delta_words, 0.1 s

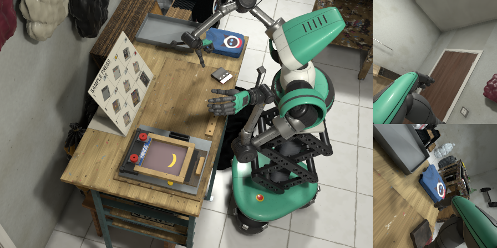R 154 1512 1636, 38 92 -11, 31 -1 95, 96, tips 15 -9 124, 24 102 125, 6 103 125, -10 40 66, -22 39 59. L 139 1183 1072, -99 9 14, 17 44 89, 96, tips 15 12 123, 21 -106 124, 4 -106 125, -13 -107 122, -28 -104 102. Base. Camera 1640, 3 78 62, 100 -4 0

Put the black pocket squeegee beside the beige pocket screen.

R right 21 down 3 away 4 tipnear 1 cw 9 tipright 3 close 1t500500500i500500500m500501500l500500500 L right 0 B500500500
